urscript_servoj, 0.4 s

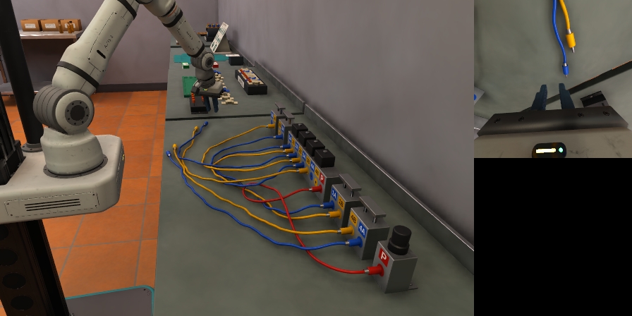R joints -42 38 99 11 24 -23, 514 434 932, 19 27 -94, -83 56 0, 24. Torso joints 527. Base. Camera 303 -938 1377, 20 88 -44, 98 -22 1
servoj([-0.7363, 0.6642, 1.7293, 0.1871, 0.4244, -0.3944])
rq_move(200)
set_torso([0.527])
set_base([0.000, 0.000, 0.0000])

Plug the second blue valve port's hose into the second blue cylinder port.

servoj([-0.7725, 0.6950, 1.7445, 0.3004, 0.4020, -0.6072])
